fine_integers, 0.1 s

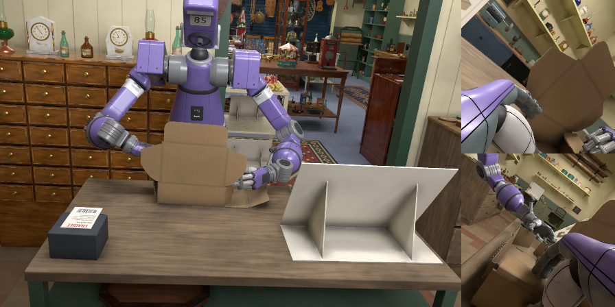R 457 -101 75, 1 36 -93, 5 93 36, 46, tips 15 16 124, 24 76 125, 7 79 125, -10 40 65. L 461 126 79, -4 -100 -8, -100 4 -8, 68, tips 19 -7 125, 24 -89 126, 8 -91 126, -10 -41 65. Base. Camera 1776 22 630, -94 7 -33, 5 100 7
45749,-10059,7484,763,30826,5764,4608,1505,1616,12450,2395,7597,12519,713,7851,12533,-1002,4013,6550,46055,12648,7893,12005,-13489,12006,6834,1918,-660,12508,2362,-8933,12572,788,-9053,12575,-1005,-4062,6505,0,0,0

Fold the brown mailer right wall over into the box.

45748,-9959,7584,764,30835,5764,3855,1505,2516,12350,2294,7397,12519,613,7551,12433,-991,3999,6573,45982,12602,7478,12065,-13457,11935,6947,1527,-478,12484,2357,-8925,12570,587,-8927,12535,-1004,-4064,6521,0,10,-1
